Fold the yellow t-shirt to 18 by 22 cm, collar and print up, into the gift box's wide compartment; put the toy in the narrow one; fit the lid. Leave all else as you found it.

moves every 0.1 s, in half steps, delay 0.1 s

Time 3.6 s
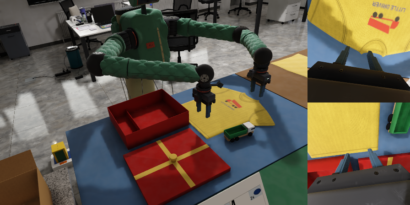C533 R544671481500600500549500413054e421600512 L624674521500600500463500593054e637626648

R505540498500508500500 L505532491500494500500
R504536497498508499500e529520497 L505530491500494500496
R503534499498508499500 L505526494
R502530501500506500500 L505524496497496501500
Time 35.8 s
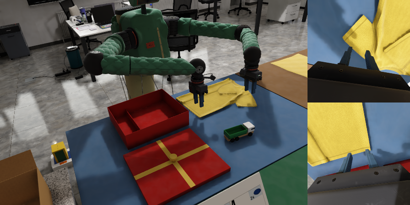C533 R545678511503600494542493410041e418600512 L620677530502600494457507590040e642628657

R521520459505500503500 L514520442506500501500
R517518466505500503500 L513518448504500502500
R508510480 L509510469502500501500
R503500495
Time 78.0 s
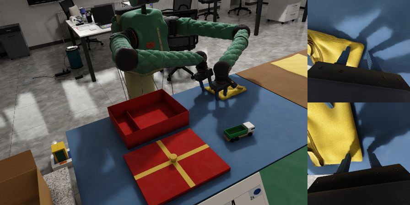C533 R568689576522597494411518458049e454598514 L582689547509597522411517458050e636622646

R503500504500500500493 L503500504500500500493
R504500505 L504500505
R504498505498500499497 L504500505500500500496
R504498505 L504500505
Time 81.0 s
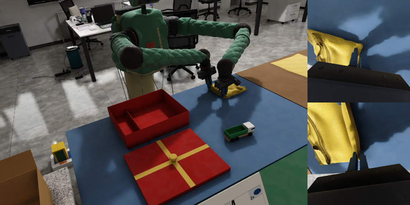C533 R573686578521597493411517458007e460597516 L588686549508597521411516458008e639621651

R503466506498500504500 L503464504498500504500
R503462504 L502462501
R503460504498500504500 L502462501498500504500
R501458503498500504500 L501460503498500504500
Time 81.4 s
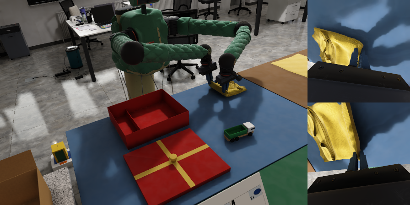C533 R574679579519598492411514458007e462591517 L588679550506598520410514458007e640619652

R503456504498500504500 L501456503498500504500
R501454503498500504500 L501452503498500504500
R499452502497500505500 L499450502497500505500
R497450501497500505500e507474508 L499450502497500505500
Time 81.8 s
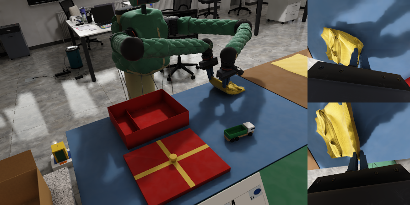C533 R574671579517598491410511457007e462586518 L589671550503598518410511457007e641615654

R499448502497500505500e507474508 L497448501497500505500
R499446502497500505500e507478508 L497444501497500505500
R497446501499500506500e505482507 L498446499
R498444499497500505500e504476509 L498446499498502504500
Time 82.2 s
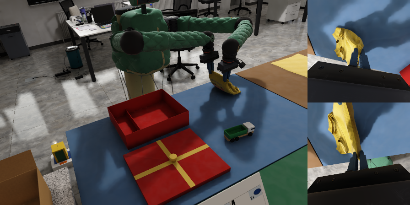C533 R574659579512599488410506457007e463578521 L589659550499599516410506457007e642610656

R498446499497500505500e506476510 L496446498497502505500
R499448502497500505500 L498446499497500505500
R500446500497500505500 L496444498497500505500e494464495
R498446499498500504500 L496448498498500504500e494448499
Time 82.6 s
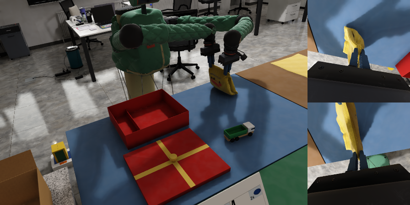C533 R574650579509599487410503457007e463573523 L589650549496599515410503457007e642607656

R496448498 L495446497498500504500e490454493
R491452495499500502500 L491450495
R490454493 L490454493
R489454490 L488454489
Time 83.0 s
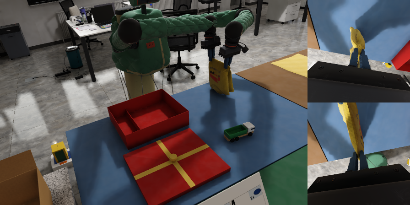C533 R574640578507599486410500457007e461568524 L588640549494599514410500457007e641597657

R486458488 L486458488
R484460487 L484458487e481468477
R483462489 L484460487e479454480
R483462489 L483462489e481464481
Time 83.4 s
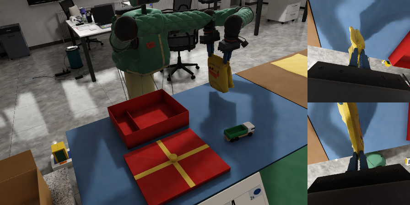C533 R571631575507599486410500457007e456564525 L585631546493599514410500457007e637588654

R483466489 L483468489e481480476
R486470488 L486470488e483494476
R488474489 L489472490e485498477
R491482495 L491484495
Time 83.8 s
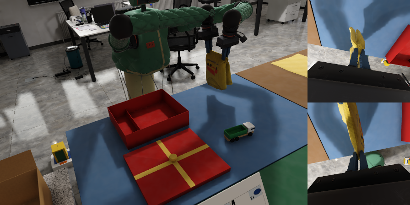C533 R569625573507599486410500457007e452562524 L583625543494599514410500457007e635584652

hold
L498496504
R501498503 L501496503
hold
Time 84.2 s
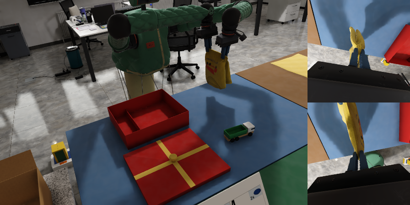C533 R568623572507599486410500457007e451561524 L582623542494599514410500457007e634584651

hold
hold
hold
hold
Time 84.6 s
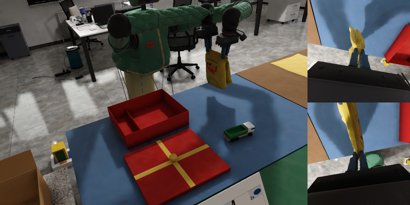C533 R568623572507599486410500457007e451561524 L582623542494599514410500457007e634584651

hold
hold
hold
R491494495500498500500 L495494497500498500500
R485490490500494500500 L490490493500494500500
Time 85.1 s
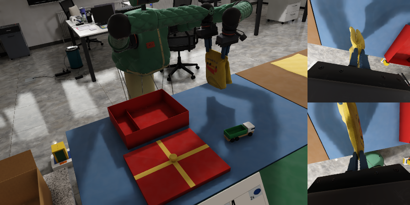C533 R568623572507599486410500457007e451561524 L582623542494599514410500457007e634584651

R478486486500492500500 L486486488500492500500
R477484484500490500500 L486484488500490500500
R476484481500490500500 L486482488500490500500
R474482480500488500500 L485482486499488502500
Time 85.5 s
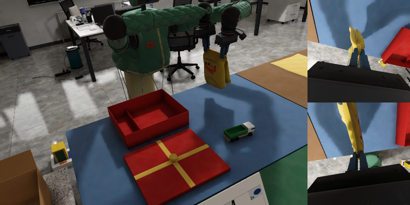C533 R563621568507599487412500452007e446562523 L579621540493599514412500452007e632582648

R471482478500488500500e464510491 L483480485499488502500
R469480477500486500500 L483480485500486500500
R466480474500486500500 L481478484498484499500
R465478471500484500500 L479480480498484499500
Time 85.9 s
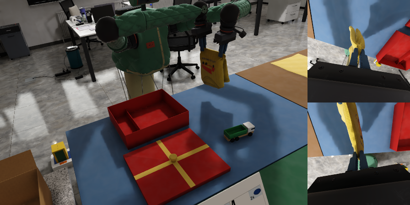C533 R557617562509599488418500443007e435564521 L575617536491599513418500442007e629580644

R463480467500482500500 L477480479500484500500
R461480466500482500500 L477480479500482500500
R458480463500482500500 L475480478500480500500
R457480462500480500500e447520493 L473480477499478502500
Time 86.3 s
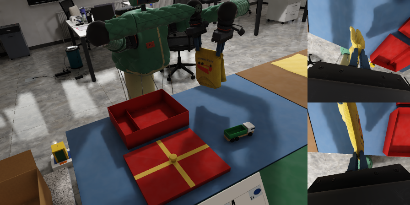C533 R549614555511599489425501434007e427566520 L571614531490599512425500434007e626578641

R455486461499478502500 L472484476499478502500
R452488457499478502500 L470486475498478499500
R450490454500476500500 L469490473498478499500
R449492451500476500500 L466492474500476500500
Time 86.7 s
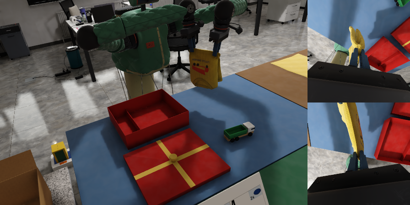C533 R540611546512599490436500423007e414570519 L565611525488599510436500423007e621576636

R448494448498476499500 L463494472500474500500
R445494445498474499500e441534501 L462494469500472500500
R443494444500472500500e440532503 L459496470500472500500
R443494441499472502500e442534504 L457496469497472501500
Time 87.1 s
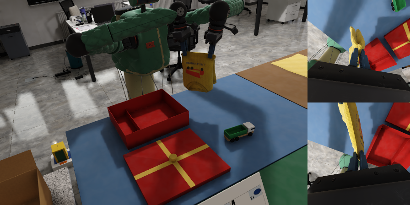C533 R528611534514599493452500413007e400576519 L557611518486599508452500412007e615574631

R444496439499472502500e446536504 L456494468498472499500
R443496437500472500500e445536506 L454494467500470500500
R443496437500472500500e447534507 L452494466500470500500
R442496434500472500500e453532507 L451496468497470501500
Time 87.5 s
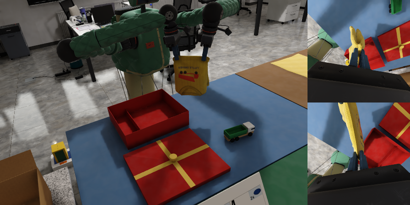C533 R516610521515599496470501405007e387582521 L547610511485599505471500404007e608572625

R444496438499472502500e461530507 L452496471497472501500
R446494438497472501500e465528507 L452494471500472500500
R451494443498472499500e470524507 L454494472500472500500
R454496445500474500500 L455496474500474500500
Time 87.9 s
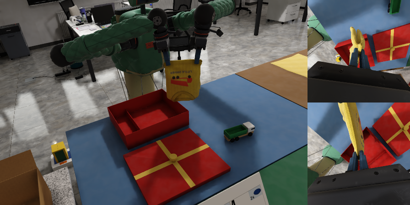C533 R503610506516599499493500400007e374589524 L536610503484599501493500400007e598570618

R457496448500476500500 L457496478500476500500
R459496452500476500500 L459498479498476499500
R462496456499478502500 L461496480497476501500
R466496460497480501500 L464496483499478502500
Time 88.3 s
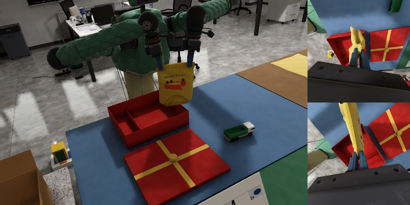C533 R495610496516599502508501400007e370592526 L528610498485599499508500400007e592569614

R471498465498480499500 L468498488500480500500
R472500467500482500500 L468500488500482500500
R474502471499482502500e497504501 L470500489498482499500
R476502472499484502500 L472502490500484500500
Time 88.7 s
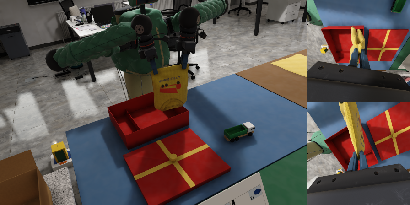C533 R489611488515599504522501402007e367594526 L521610495485599497522500402007e587568611

R479500476498484499500 L474502493500484500500
R481502477500486500500 L479504493499486502500
R483504480500488500500 L479504493498486499500
R484504483500488500500 L480504494500488500500
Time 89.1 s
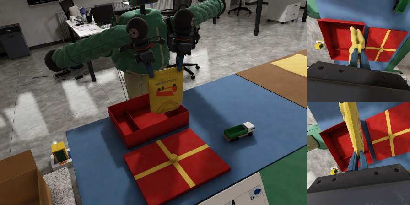C533 R485612482515599505533500405007e366595527 L516612493485599495532500405007e582567609

R485504486498490499500 L481502497500490500500
R487502486500490500500 L484504496500490500500
R490502488499492502500 L485502499500490500500
R491500491499492502500 L488502498499492502500
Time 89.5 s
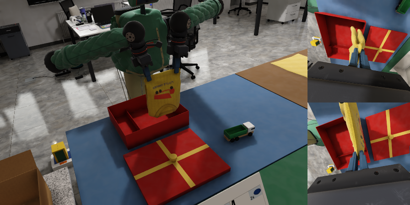C533 R481614478514599507540500408007e365596527 L511613491486599494540500408007e579567607

R492500494500494500500 L489500499497492501500
R494500495500494500500 L491500500498494499500
L494498504
hold
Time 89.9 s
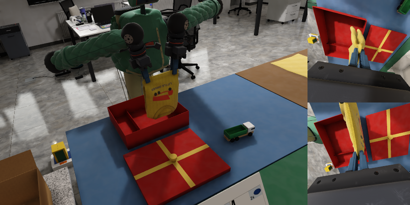C533 R480614476514599507543500410007e364597528 L509614490486599493543499410007e578567607

hold
hold
hold
hold
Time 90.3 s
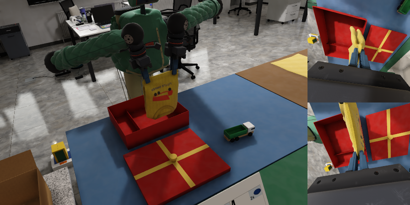C533 R480615476514599507543500410007e365597527 L509614490486599493543499410007e577567607

R500494504 L502496505502498501500
hold
hold
hold
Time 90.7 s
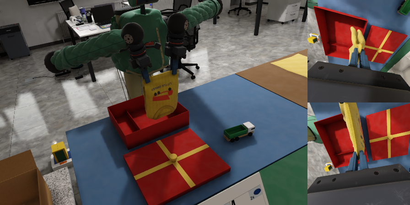C533 R480614476514599507543500410007e365597528 L510614490486599493544500410007e577567607

R500496504
hold
hold
R504496497498500499500 L504496497498500499500
R507496490 L507496490496500498500
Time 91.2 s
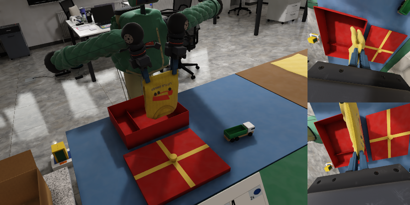C533 R480614476514599507543500410007e364597528 L510614490486599493544500410007e577567607

R510496485496500498500 L509498487496500498500
R508498484496500498500 L510498485496500498500
R509498482495500497500 L512498481495498497500
R510498480495500497500 L512498481495498497500
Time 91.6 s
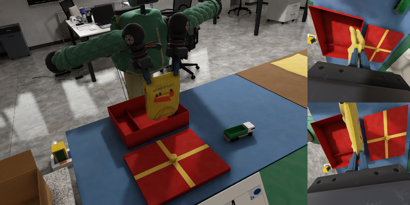C533 R482615472515599504543497410007e366597527 L512614486487599491544497410007e576568606

R513498480495498497500 L513498480495500497500
R514498478495500497500e521496490 L514500478495500497500
R513498475493500496500 L512502477493500496500
R513500475490500497500 L514502478492498498500
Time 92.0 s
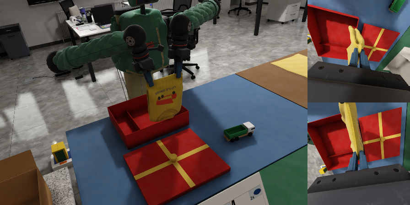C533 R485615466518598501543493410007e369596526 L514615480489599487543493410007e573569604

R514504478490500497500 L514502478490500497500
R514506478493500496500 L515506476491500495500
R513512475493500496500 L513512475491500495500
R513520475491500495500 L513520475491498495500
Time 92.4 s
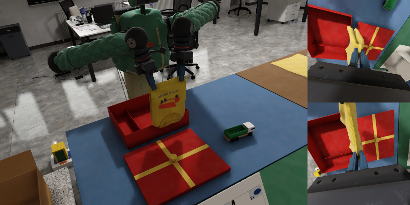C533 R487617462519598496543488411007e370596525 L517617476491598482543488411007e572570603

R512526481491500495500 L512524481491498495500
R505528489491500495500 L507526490491500495500
R502530501489500495500 L502530501489500495500
R497530510488500494500 L496534512489500495500
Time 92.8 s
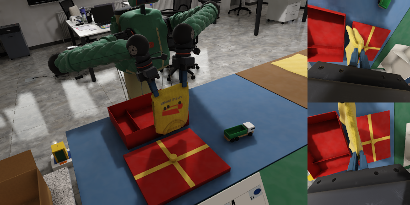C533 R489623458523597490543481412007e370598525 L519623471494597476543481412007e572572602

R493534519488500496500 L494536520488500496500
R491534522488500496500 L493534523488500496500
R491532527489500495500 L491532527489500495500
R486530531491500495500 L487530529491500495500
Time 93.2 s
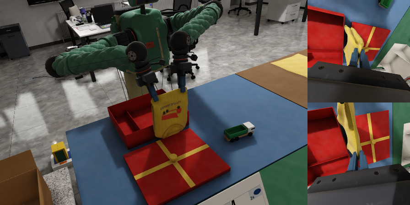C533 R488631461526595482542472414007e364602527 L517631475498595469542472413007e578572605

R483528536493500496500e472512515 L484526535493500496500
R482526540493500496500 L483526541493500496500
R483524541493500496500 L482526543493498496500e506498505
R483526541495500497500 L483526541492498498500e502498501
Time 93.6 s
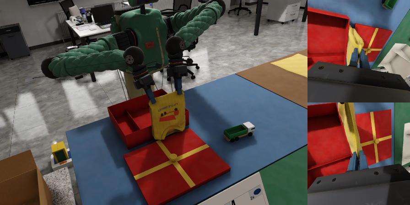C533 R484637468528593477541466415007e355605532 L514637482500593464541467415007e582570608

R483526536495500497500 L483526536495500497500
R484526535495500497500 L486526536495500497500
R486524531495500497500 L486522531495500497500
R489522530 L489522530495500497500
